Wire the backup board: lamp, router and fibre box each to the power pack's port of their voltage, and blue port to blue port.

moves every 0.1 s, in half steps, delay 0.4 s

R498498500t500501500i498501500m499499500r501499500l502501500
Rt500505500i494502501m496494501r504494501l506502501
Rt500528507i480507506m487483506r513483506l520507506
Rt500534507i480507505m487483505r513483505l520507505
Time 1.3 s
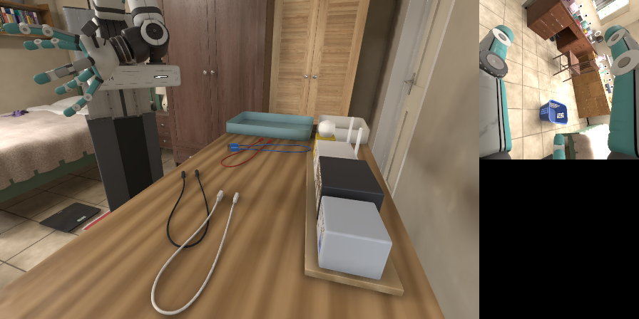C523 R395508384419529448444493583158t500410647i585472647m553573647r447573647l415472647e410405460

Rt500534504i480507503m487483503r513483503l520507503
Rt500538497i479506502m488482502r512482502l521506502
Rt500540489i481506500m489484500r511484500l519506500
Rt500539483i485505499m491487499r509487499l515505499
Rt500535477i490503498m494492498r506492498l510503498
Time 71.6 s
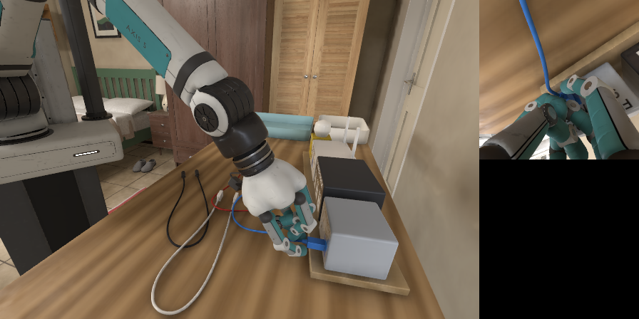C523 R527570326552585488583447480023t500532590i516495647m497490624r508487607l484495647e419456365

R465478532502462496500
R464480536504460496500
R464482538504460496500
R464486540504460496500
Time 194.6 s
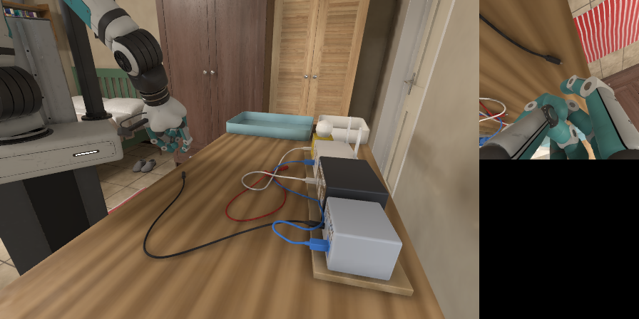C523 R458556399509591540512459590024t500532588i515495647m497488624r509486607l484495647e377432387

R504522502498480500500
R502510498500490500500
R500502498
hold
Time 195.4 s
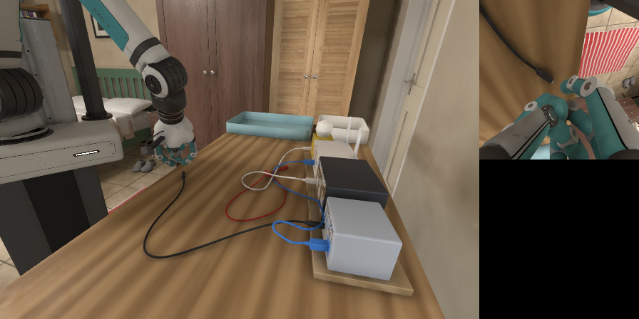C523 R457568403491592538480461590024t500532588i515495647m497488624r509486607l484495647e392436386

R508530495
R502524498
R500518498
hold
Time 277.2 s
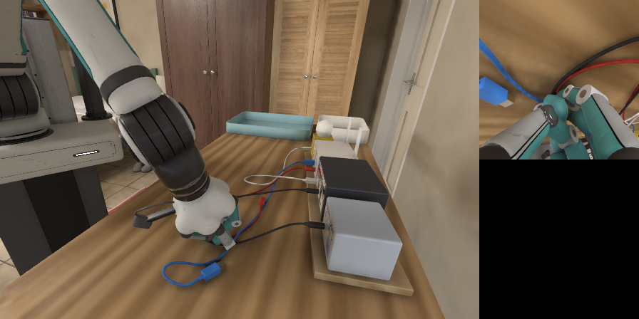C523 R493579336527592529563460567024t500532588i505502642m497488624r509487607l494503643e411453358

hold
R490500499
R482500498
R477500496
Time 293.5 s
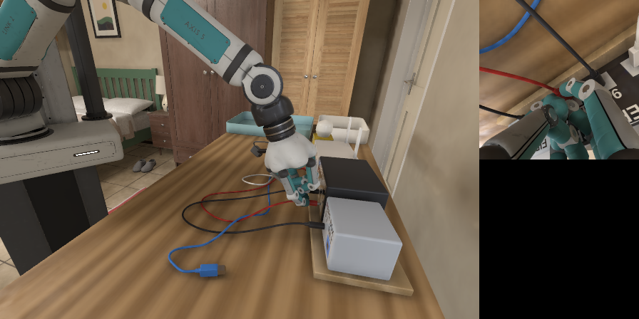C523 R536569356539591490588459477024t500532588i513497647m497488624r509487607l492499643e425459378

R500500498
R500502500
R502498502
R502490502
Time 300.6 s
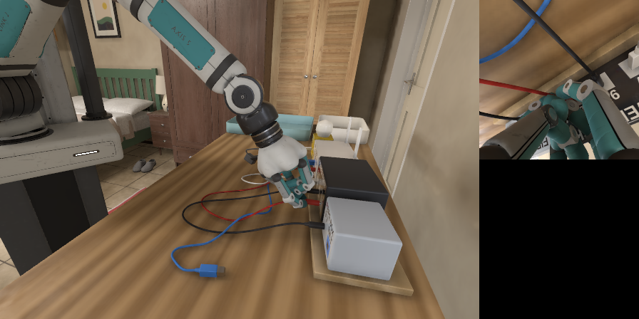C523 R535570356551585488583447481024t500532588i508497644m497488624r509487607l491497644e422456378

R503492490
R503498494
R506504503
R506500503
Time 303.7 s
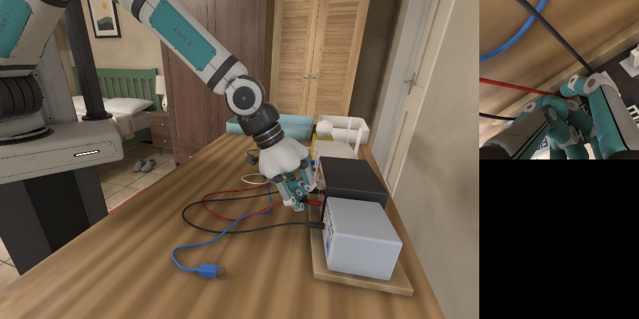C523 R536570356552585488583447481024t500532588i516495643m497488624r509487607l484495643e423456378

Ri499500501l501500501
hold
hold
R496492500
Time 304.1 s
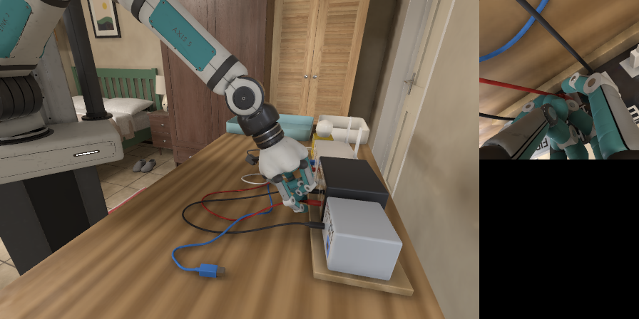C523 R536570356552585488583447481024t500532588i518494646m497488624r509487607l482494646e423456378

R496488500
R494482501
R490476501
R480470498
R469468493
R450468479500498502500
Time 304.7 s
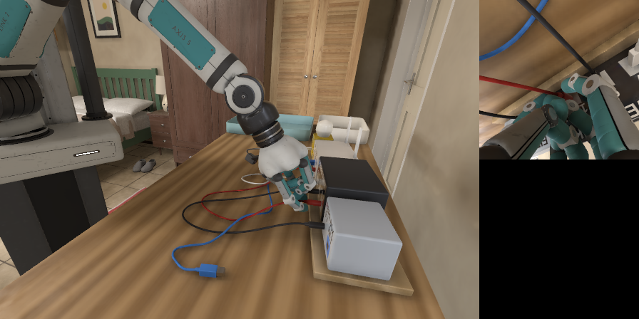C523 R536569356552585488583447481024t500532589i518494647m497488624r509487607l482494647e422455378

R432470463500496504500
R420478446500494504500
R417488438500494504500
R417496434502496504500
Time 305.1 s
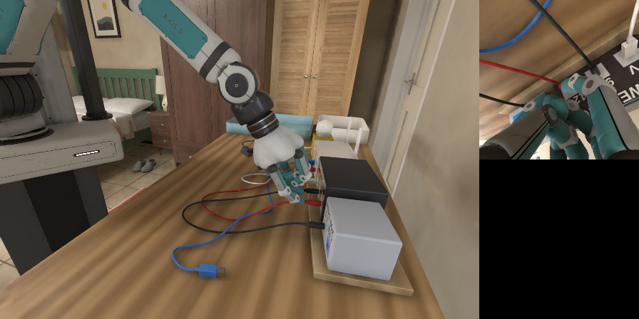C523 R532564355552585488583447481024t500532588i518494647m497488624r509487607l482494647e418451378

R417502434500496504500
R421508436500496504500
R427510439500496504500
R436512444500496504500
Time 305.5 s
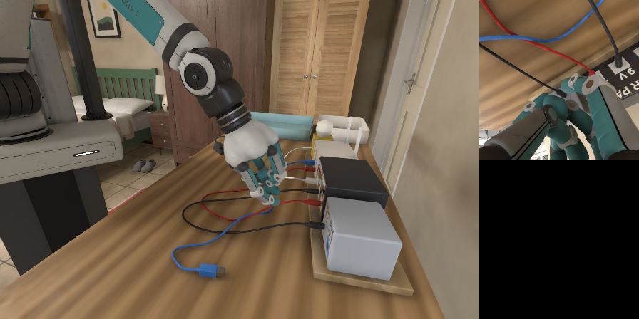C523 R517560345550586490585449484024t500532588i517494647m497488624r509487607l482494647e407444375

R445514451
R454516461500496504500
R463516470
R474516479498496502500
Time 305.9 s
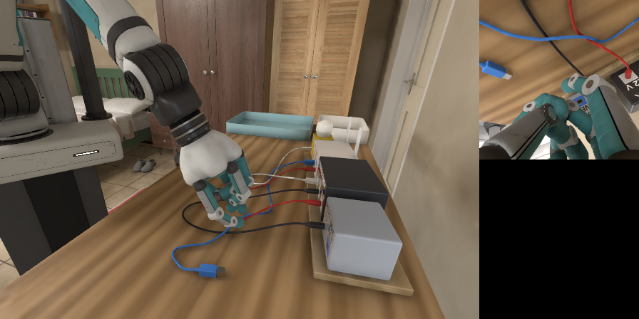C523 R500561332548587493586451486024t500532589i517494647m497488624r509486607l482494647e399441371

R483516488498496502500
R491510493500498502500
R496502498
hold
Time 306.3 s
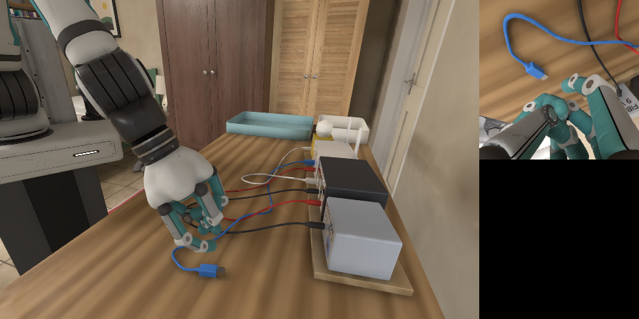C523 R490565323546588494588453488024t500532588i517494647m497488624r509487607l482494647e397441367

hold
hold
R491514495
R487530489502498500500
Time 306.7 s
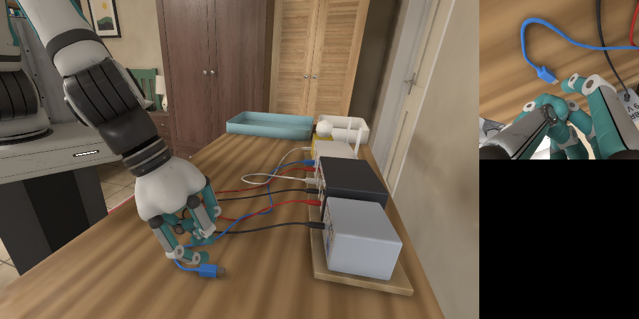C523 R488567321545589495588454489025t500532589i517494647m497488624r509486606l482494647e398442365

R489536491
R493530495
R496522498
R496516500
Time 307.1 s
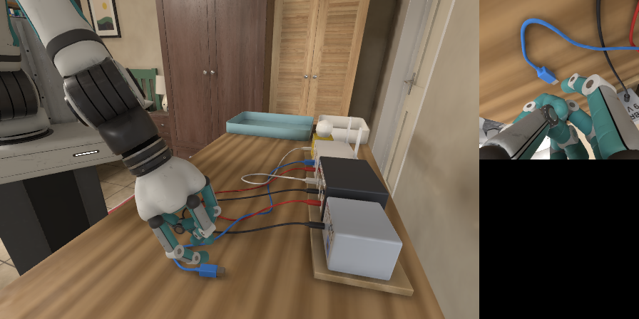C523 R488568321545589495588454489024t500532588i517494647m497488624r509487607l482494647e398442365

R496508500
hold
hold
Rl500499500
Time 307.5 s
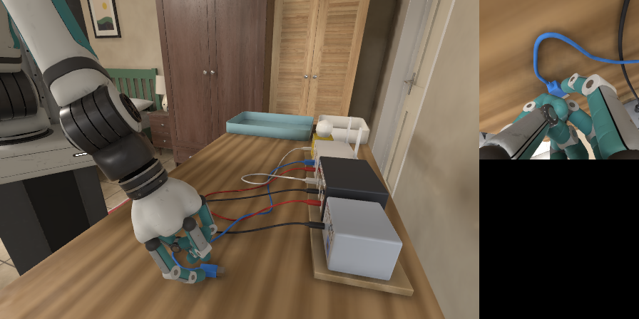C523 R487575319545589496589455490025t500532589i517494647m497488624r509486606l482494647e401445362

Ri492503499l509502499
hold
Ri493502500l509502499
Ri491502499l509502499
hold
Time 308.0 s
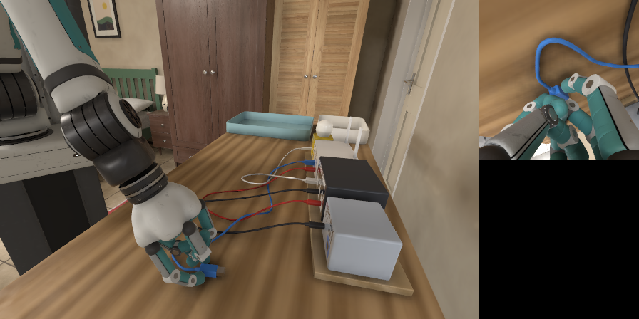C523 R487577319545589496588455490024t500532588i517494647m497488624r509487607l483495647e402445361

Ri487501496l512502496
Ri483501492l514502493
Rl513500493
Rl510498494
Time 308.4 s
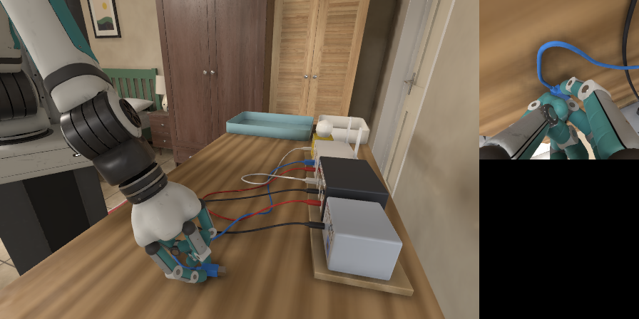C523 R486577319545589496588454490025t500532589i514496649m497488624r509486606l487496649e402445361

hold
hold
R508484497
R521466492500502500500
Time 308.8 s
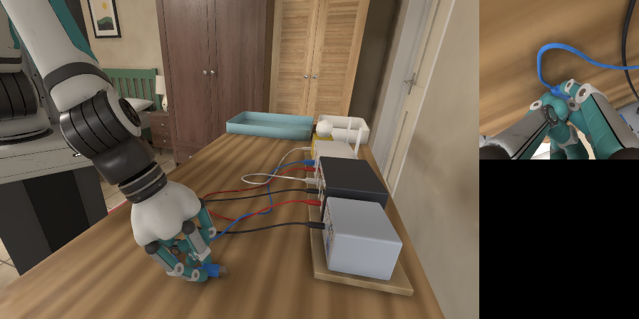C523 R486576319545589496588455490024t500532588i513497650m497488624r509487607l487497650e402445361

R545456483498506500500
R562458477498508500500
R574466474500506500500
R576472474500506500500
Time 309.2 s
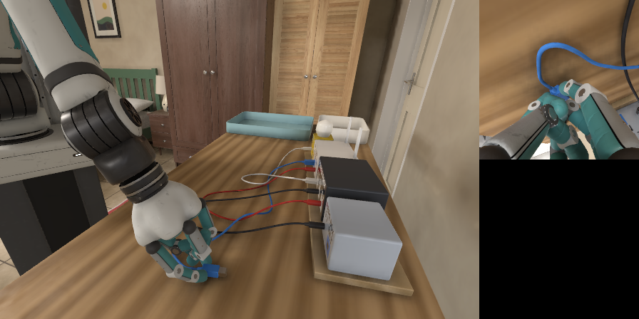C523 R487576319545589496588455490024t500532589i512497649m497488624r509487607l486496649e402445361

R570480475500506500500
R562484479498506498500
R550490483498506498500
R539494486
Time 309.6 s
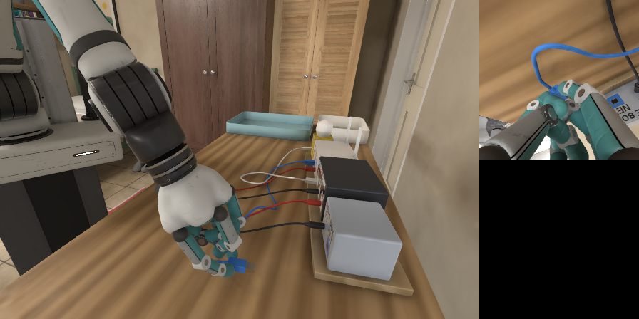C523 R500567315545589494588455486024t500532588i511497649m497488624r509487607l485495649e405447361

R527500491500504498500
R519500494500504498500
R508500499
hold
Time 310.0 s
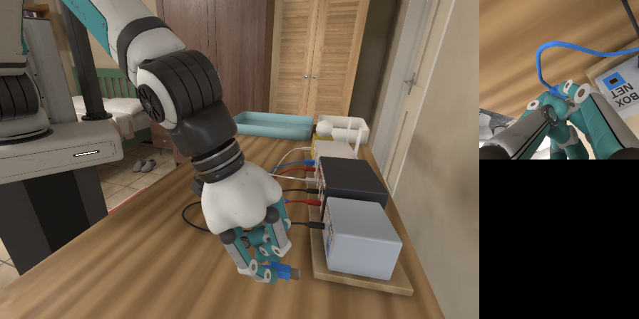C523 R514564310544589491588455482024t500532588i511497649m497488624r509487607l485495649e412453359

R496498500
hold
R498498504
R505502526500498498500
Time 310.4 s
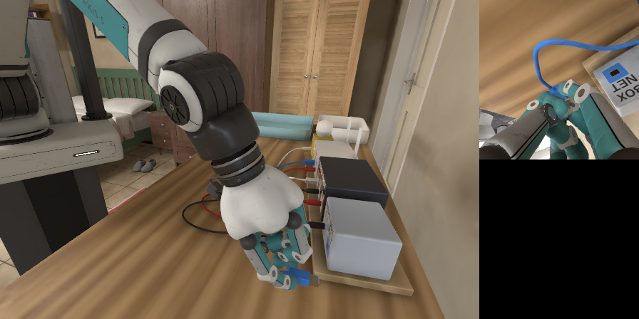C523 R519565308544589490587455480024t500532589i511497649m497488624r509486607l485495650e415456358

R511504549498496496500
R516506561497494494500
R517506563497494494500
R516506555498494496500
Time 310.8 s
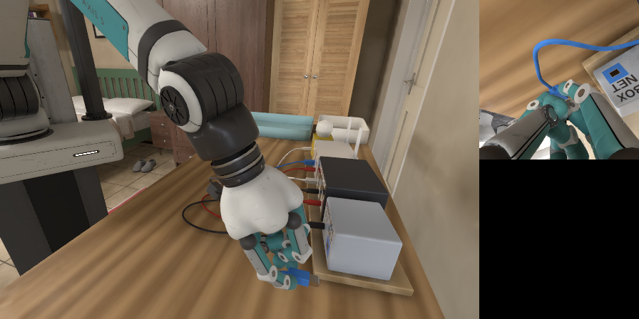C523 R519565308544589490587454480024t500532588i511497649m497488624r509487607l485495650e415456358

R515506545500494496500
R513504529500496496500
R510502517500496496500
R505498510
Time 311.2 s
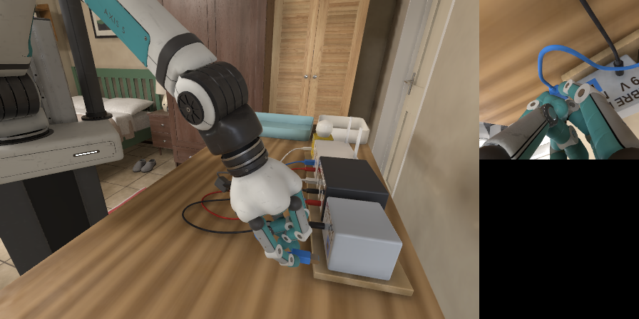C523 R522567320548587490586451484025t500532589i511497649m497488624r509486606l485495650e416455363

hold
R498496500
hold
hold
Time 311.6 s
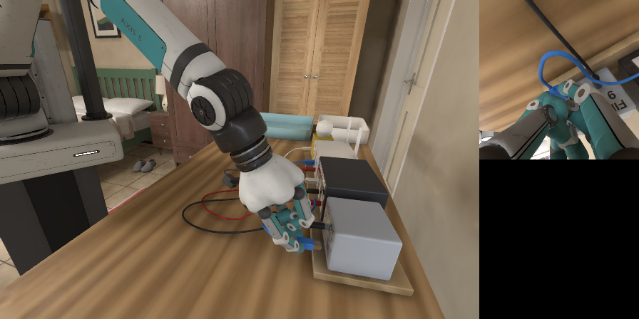C523 R526568327550586491585449488024t500532588i511497649m497488624r509487607l485495650e418455365

R502498500
R504498500
R504496500
R504496498
R504496498
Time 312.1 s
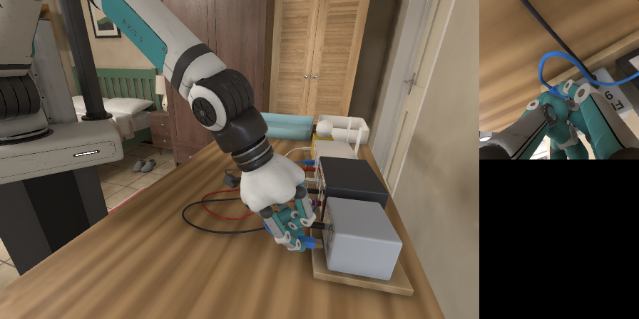C523 R526568327550586491585449488025t500532589i511497649m497488624r509486606l485495650e418455365

R504498500
R504498500
R504498500
R504496500
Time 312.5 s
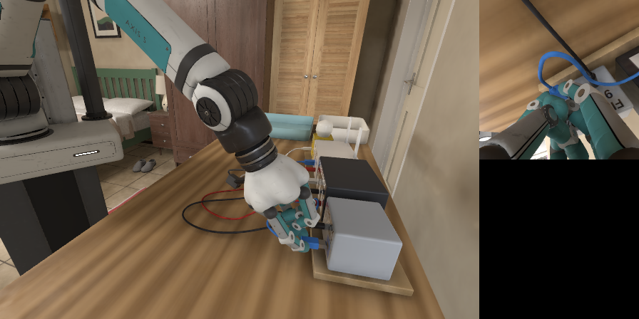C523 R528568327550586491585449488024t500532588i511497649m497488624r509487607l485495650e419456365

R502496500
hold
hold
R500502500
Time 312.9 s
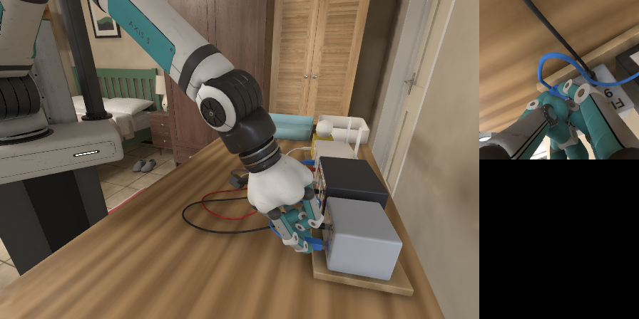C523 R529568326550586492585449488025t500532589i511496649m497488624r509486606l485494650e419457365

R502506500
R502496502
R502486504
R502492496
R499504490
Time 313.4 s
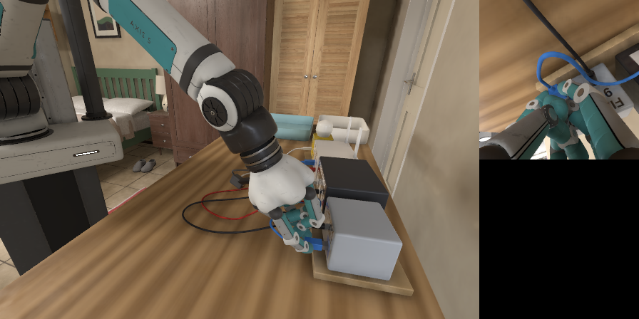C523 R530568326550586492585449488024t500532588i511495649m497488624r509487607l485493650e420457365

R502502498
R505496510
R502492504
R499492490
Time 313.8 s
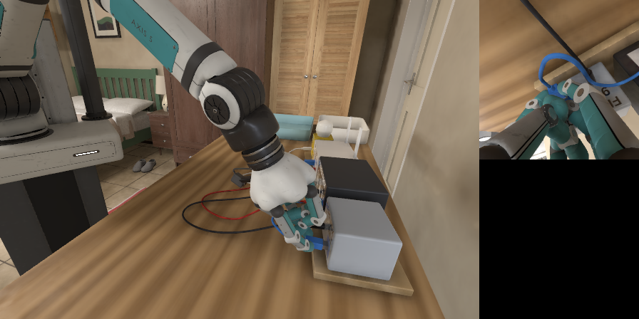C523 R530568326550586492585449488025t500532589i511495649m497488624r509486606l485492650e420457365

R501498492
R504504504
R505496506
R502488500
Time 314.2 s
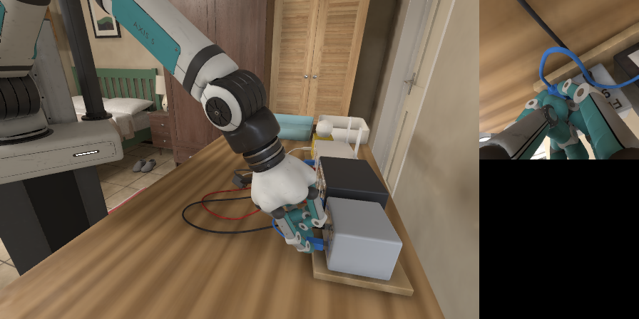C523 R530568327550586491585449488024t500532588i511495649m497488624r509487607l485492650e420457365

R504496496
R501506494
R504502496
R504496500
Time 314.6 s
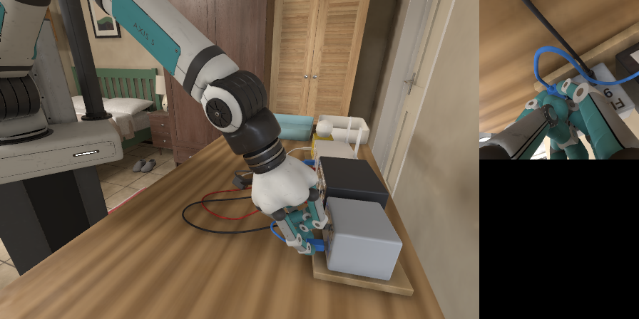C523 R531568326550586491585449488024t500532589i510494649m497488624r509487607l484492650e421458365

hold
hold
hold
R502500500
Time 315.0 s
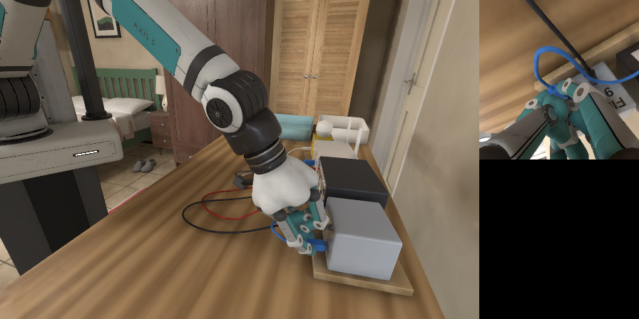C523 R531568326550586492585449488024t500532588i511494649m497488624r509487607l485492650e421458364

hold
R504494502
R504486504
R502492496
R499502490
R502502498
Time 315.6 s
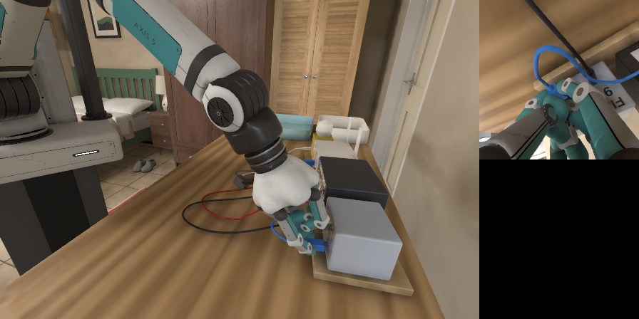C523 R531568326550586492585449488025t500532589i511493649m497488624r509486606l485491650e421458364

R505496510
R502492502
R499492490
R501498494
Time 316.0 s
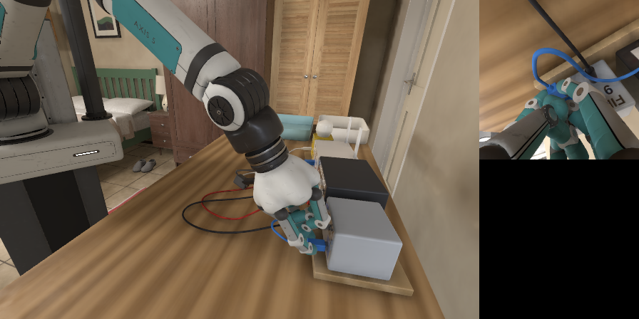C523 R531568326550586492585449488024t500532588i511493649m497488624r509487607l485491650e421458364

R503504506
R503496506l512504494
R502488498
R501494494
